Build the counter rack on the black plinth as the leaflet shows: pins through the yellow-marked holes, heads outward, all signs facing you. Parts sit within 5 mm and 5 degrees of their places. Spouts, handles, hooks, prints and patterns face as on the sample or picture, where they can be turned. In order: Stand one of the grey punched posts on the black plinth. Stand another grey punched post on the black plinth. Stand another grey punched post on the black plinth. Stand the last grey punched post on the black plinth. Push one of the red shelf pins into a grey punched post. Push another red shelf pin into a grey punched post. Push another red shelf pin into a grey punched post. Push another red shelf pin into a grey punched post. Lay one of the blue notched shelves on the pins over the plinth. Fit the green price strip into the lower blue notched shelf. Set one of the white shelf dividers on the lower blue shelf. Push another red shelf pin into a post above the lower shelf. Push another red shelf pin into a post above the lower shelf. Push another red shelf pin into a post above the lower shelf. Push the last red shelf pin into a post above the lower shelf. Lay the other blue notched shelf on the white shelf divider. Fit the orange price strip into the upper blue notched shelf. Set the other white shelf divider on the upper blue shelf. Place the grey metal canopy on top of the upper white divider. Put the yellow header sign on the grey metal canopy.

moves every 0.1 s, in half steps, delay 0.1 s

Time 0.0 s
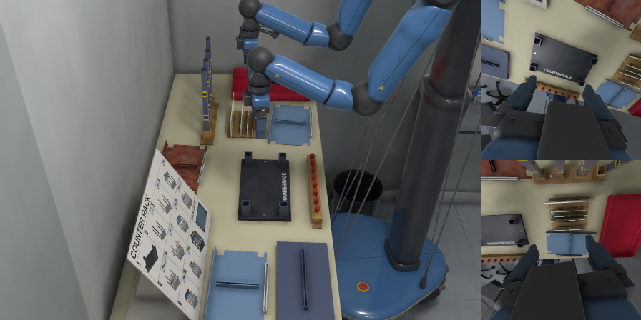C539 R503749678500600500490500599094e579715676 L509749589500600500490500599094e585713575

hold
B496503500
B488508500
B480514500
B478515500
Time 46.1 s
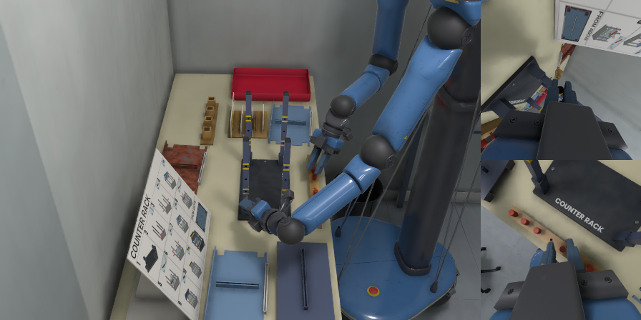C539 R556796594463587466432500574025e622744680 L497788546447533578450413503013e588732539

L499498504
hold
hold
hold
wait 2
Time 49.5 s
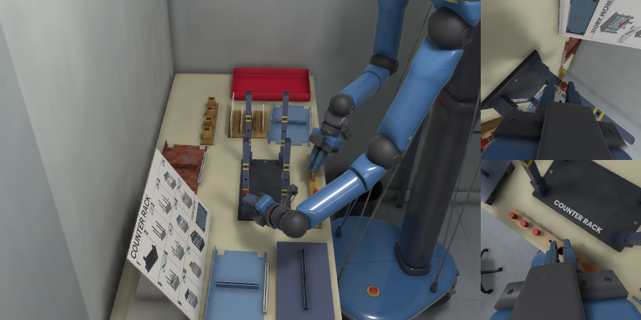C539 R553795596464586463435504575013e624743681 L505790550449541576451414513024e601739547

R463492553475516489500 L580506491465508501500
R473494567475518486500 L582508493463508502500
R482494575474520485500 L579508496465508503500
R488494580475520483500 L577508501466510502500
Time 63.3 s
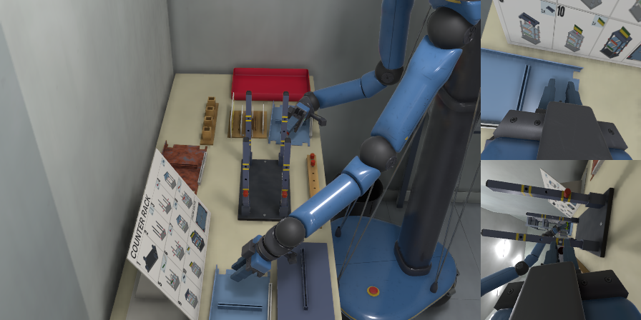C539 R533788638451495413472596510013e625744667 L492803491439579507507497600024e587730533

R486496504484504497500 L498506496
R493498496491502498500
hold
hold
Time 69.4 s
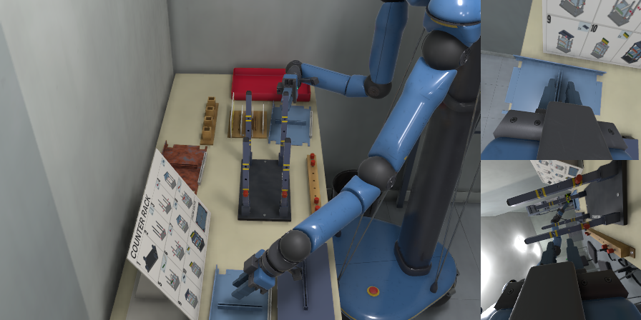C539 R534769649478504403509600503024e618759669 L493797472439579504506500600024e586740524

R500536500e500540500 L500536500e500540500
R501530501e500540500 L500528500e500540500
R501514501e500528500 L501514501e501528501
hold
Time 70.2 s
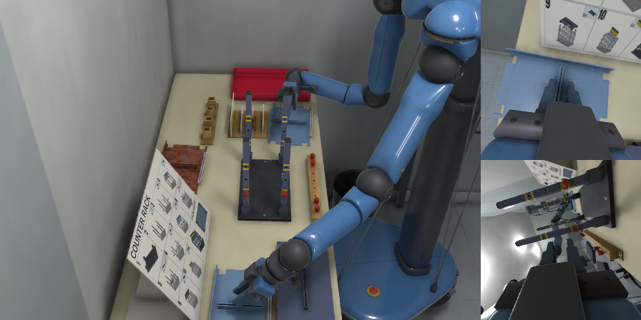C539 R534776649478504403509600503024e618769669 L493804472439579504506500600024e587751525

L500516500
L501524499
L503530500
L500526500
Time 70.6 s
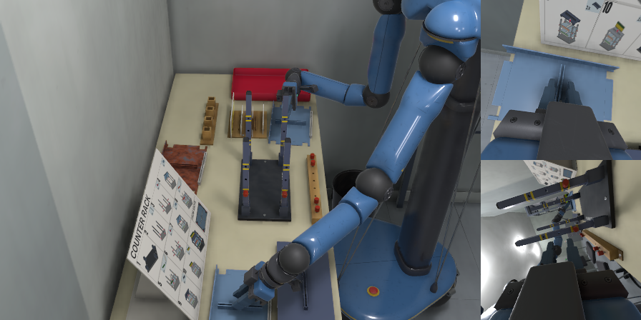C539 R534776649478505403509600503024e618769669 L493809472439579504506500600024e586750524

L500520500500500500476
L500510500
L501506501
hold
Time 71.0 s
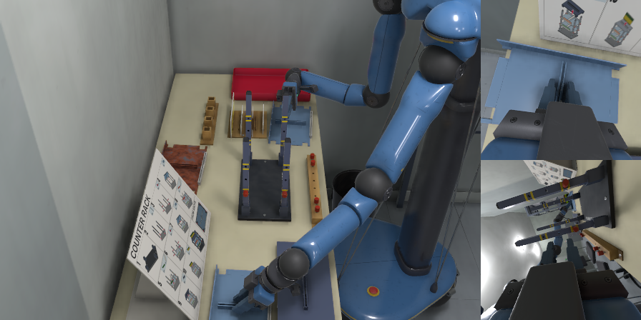C539 R534776649478505403509600503024e618769669 L493812472439579504506500600024e586750524

hold
L500500500
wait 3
R500498500 L500498500
R500490500e500490500 L500490500e499488499
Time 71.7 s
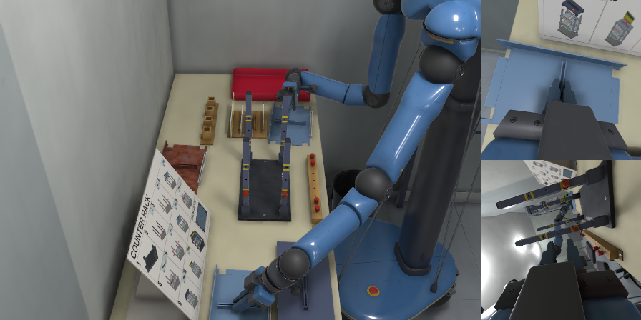C539 R534776649478505403509600503024e618769669 L493812472439579504506500600010e586750524

R500478500e500476500 L500476500e499476499
R500466500e500466500 L500462500e499464499
R501458501e500460500 L501452501e500460500
R501450501e500458500 L501444501e501460501
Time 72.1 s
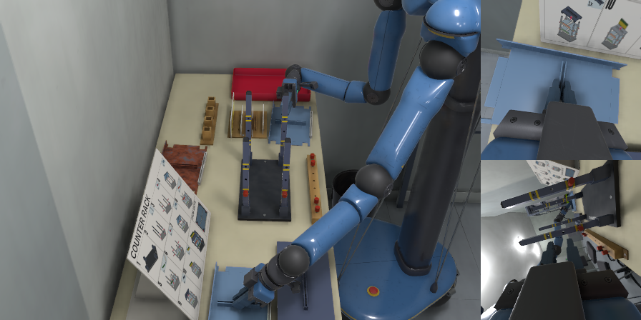C539 R534771649478505403509600503024e618765669 L493808472439579504506500600010e586745524

R501448501e500458500 L500446500e501460501
R503456500e500460500 L500454500e500460500
R501460499e500460500 L500458500e501460499
R500460500e499460501 L503458500e501460499
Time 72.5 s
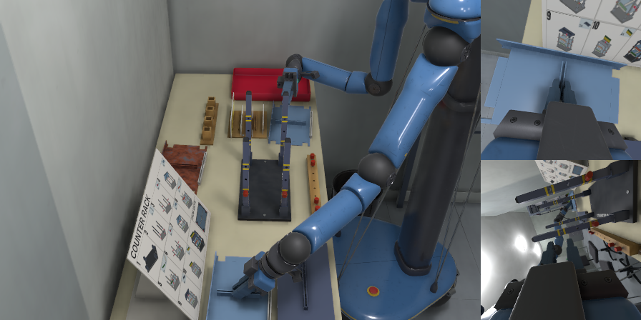C539 R534761649478505403509600503024e618756669 L493797472439579504506500600010e586736524

R501460501e499460501 L503456500e501460499
R501460501e499460501 L501456501e500460500
R501458501e499460501 L501456501e500460500
R501458501e499460501 L501456501e500460500
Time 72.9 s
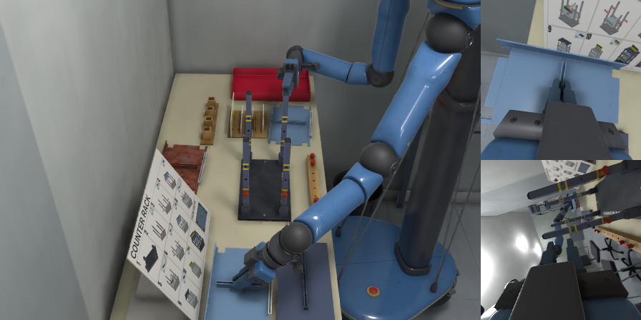C539 R534752649478505403509600503024e618746669 L493788472439579504506500600010e586727524

R501460501e499460501 L500458500e500460500
R500462500e499460501 L500458500e499460499
R500460500e499460501 L500456500e500460500
R501460501e500460500 L501458501e500460500
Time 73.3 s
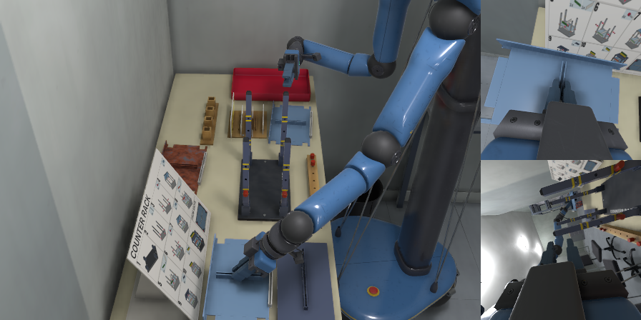C539 R534742649478505403509600503024e618737669 L493778472439579504506500600010e586718524

R501460501e500460500 L501458501e500460500
R501460501e500460500 L501458501e500460500
R501464501e499460501 L501462501e499458499
R501474501e499460501 L501470501e497458497
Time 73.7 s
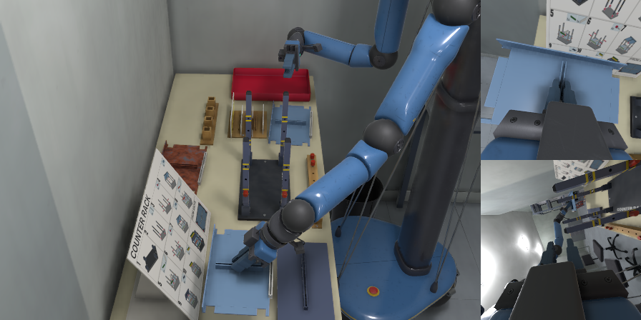C539 R534733649478505403509600503024e618728669 L493769472439579504506500600010e586709524

R500484500e499476501 L500482500e497472497
L501492499
hold
hold
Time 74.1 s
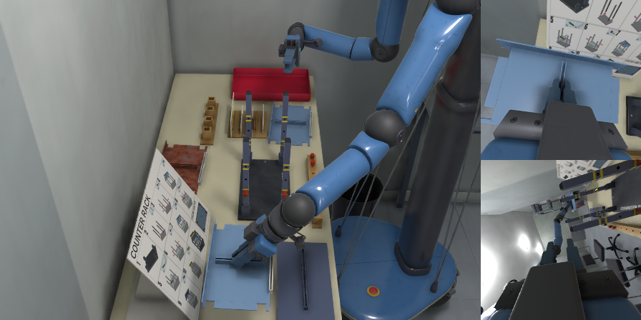C539 R534730649478505403509600503024e618723669 L493766472439579504506500600010e586703524

hold
R499504504503502497485 L503484508501500501500
R495512506507504493500 L504470520
R488522511509508487500 L507458544503500500500
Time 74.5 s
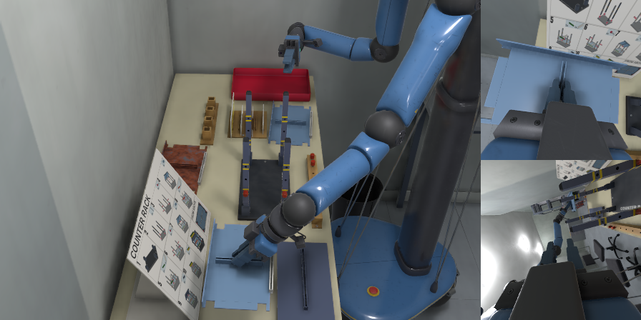C539 R534730649478506403510599504024e618723669 L493765472439579504506500600010e586704524

R481532515512512481500 L509448565504500501500
R477542520513516477500 L514442580506498500500
R476546521515516474500 L515436591507498501500
R476546521518516473500 L514436593507500501500
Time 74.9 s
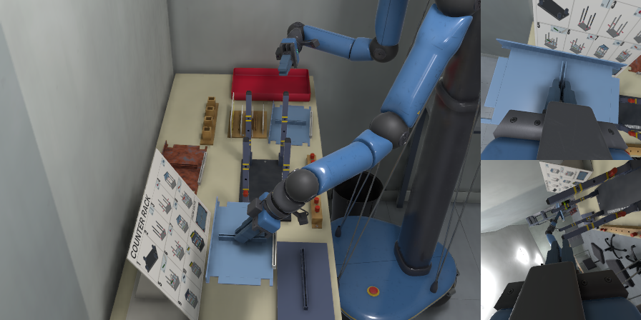C539 R530737652471517406524596510009e617723670 L496754485439579506505497600010e592711534

R476546521518518473500 L514438593507500501500
R476548521517518475500 L514440593507500501500
R476548521517518475500 L517444595507500501500
R476546521518518473500 L516450600
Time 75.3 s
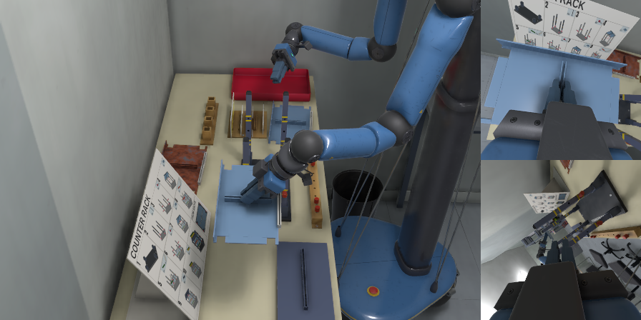C539 R524748657465536414545587518009e616723671 L499741506439578509504492600010e599716544

R477546523517518472500 L516458603
R477548523515516474500 L516468605
R477548523517516475500 L517476607500500500500
R479546524518518473500 L516480608497500500500
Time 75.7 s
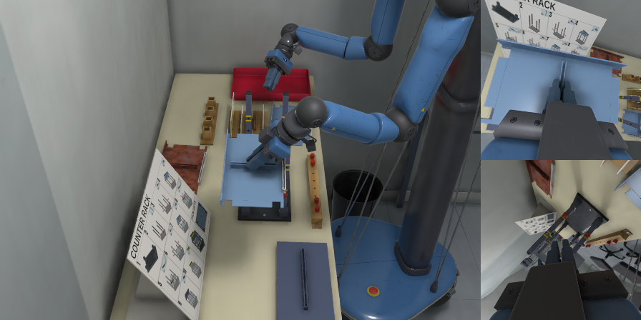C539 R519759662463554424565573521009e612723672 L503732528438578510504490599010e605720553

R479544524518518473500 L516484608496500499500
R480546522518518473500 L517490607496502499500
R479546521518518473500 L517492607497502500500
R480546522515516474500 L517494607496502502500
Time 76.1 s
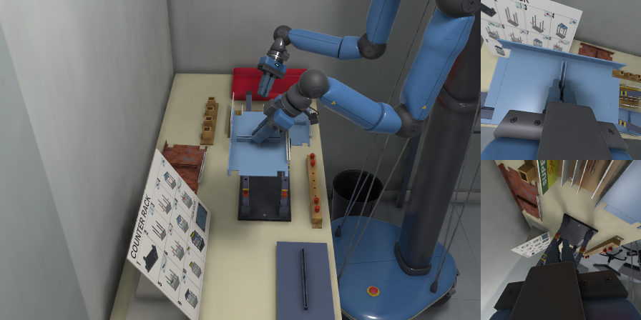C539 R514770667467571437581555519009e607722674 L507729552439579507503494600010e611721560

R480544522515516474500 L517498607494500500500
R482544524518518473500 L517502607
R482546524518518473500 L517504604497502500500
R480546522517516475500 L516506590497502500500
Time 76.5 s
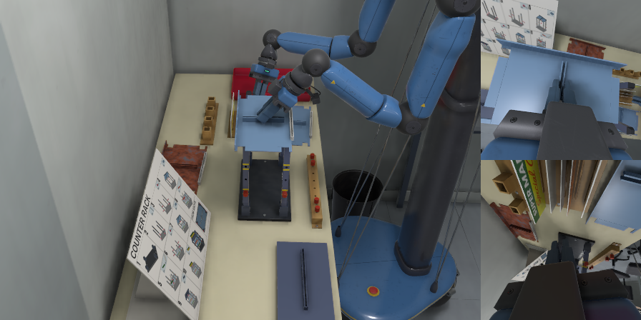C539 R509780672476584451593535514009e599721676 L510729576439579504503497600010e615722565

R480544522517516475500 L512508570
R483546522517518472500 L508508545499500501500
R484546521517516475500 L504508522
R486540519516514479500 L502504507500502500500
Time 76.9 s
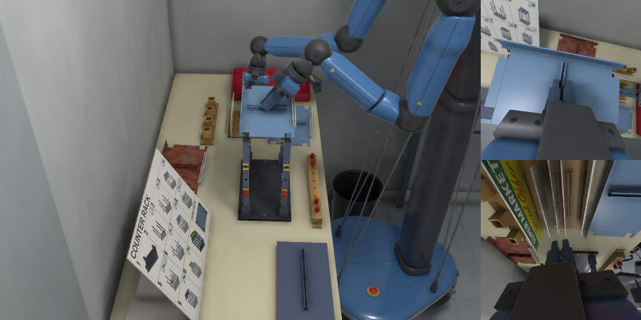C539 R505791677489593464599513504009e586718678 L513731592438579502503500600010e616722567

R488532513512512484500
R493524507506506490500
R499516504504502496500
R500506503501502499500
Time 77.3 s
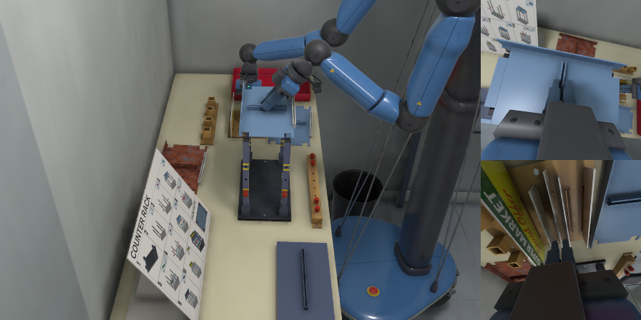C539 R502799680499596473600500496009e575713680 L513732593439579503504500600010e616722567

hold
hold
hold
hold
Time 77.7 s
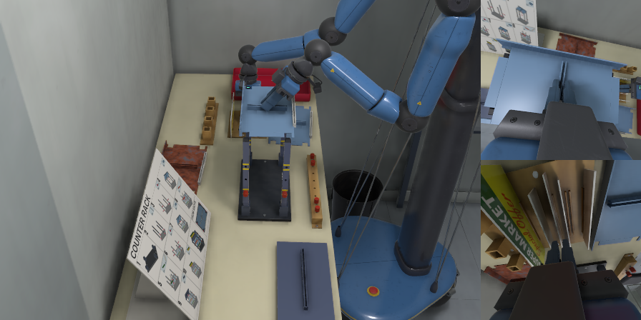C539 R502800681499596474600499495009e574712680 L513732593438579503504500600010e616722567

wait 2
R500512500 L503506500
R500526500 L503514500
R500528500 L501518499
R500526500500500500491 L501522499
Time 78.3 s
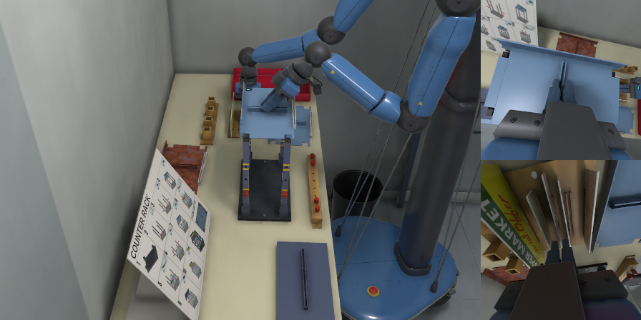C539 R502803681499596474600499496009e572711680 L513734593438579503504500600010e617722567

R500518500 L503532500
R500508500 L501540501500498500500
L501554501
L503568500
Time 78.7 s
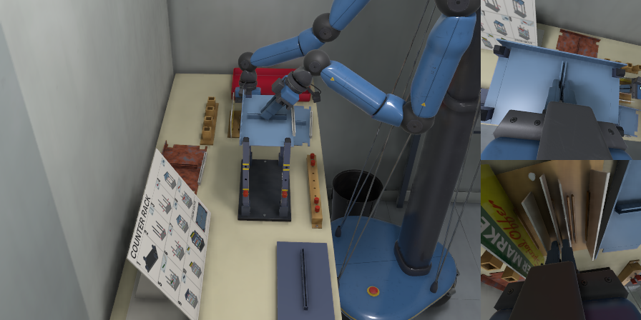C539 R502808681500596474600499496005e569709681 L513741593439579502503500600010e620723566

L503576500
L501576499
L501576499
L503576500
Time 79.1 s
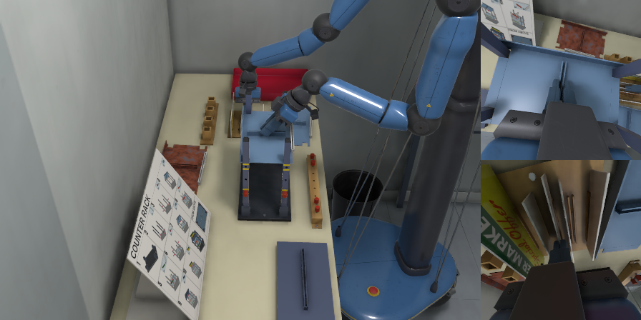C539 R502807681499596474600499496001e569709681 L513760593439579502503500600010e624723564

L503576500
L501572501
L500558500
L500542500
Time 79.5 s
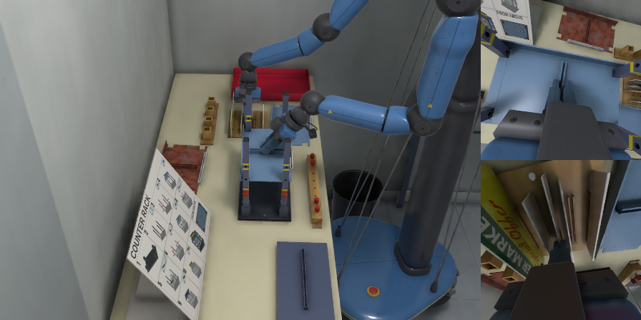C539 R502807681499596474600499496001e569709681 L513776593438579502503500600010e624723564

L503528500
L503516500
L503506500
hold
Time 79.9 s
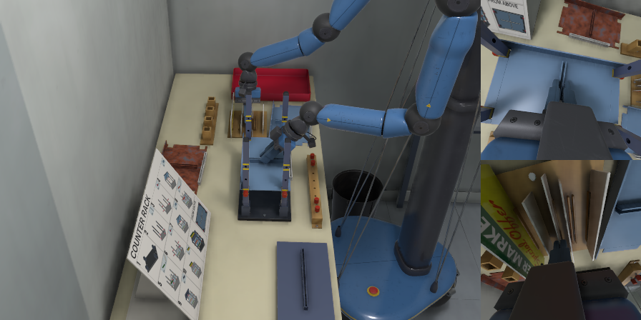C539 R502807681499596474600499496001e569709681 L513783593439579502503500600010e624723564

hold
hold
hold
hold
